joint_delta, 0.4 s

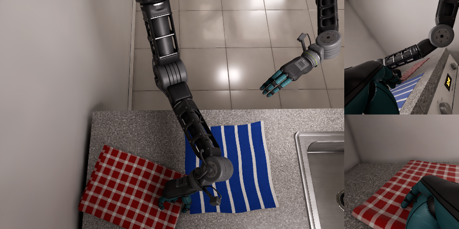R joints 38 12 7 64 -45 -92 126, 625 -558 932, 45 -42 -79, -67 -75 2, 38, tips 15 10 124, 15 83 125, 6 44 75, -10 41 66. L joints 41 36 -55 98 110 -46 -63, 478 -28 975, 2 -57 -82, -2 82 -57, 96, tips 15 12 123, 21 -106 124, 4 -106 125, -13 -107 122. Torso joints 382. Base. Camera 563 -525 1741, -24 17 -95, 56 83 0

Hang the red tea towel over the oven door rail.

R498498501486499511512501t500500500i500500500m500500500r500500500 B500500500
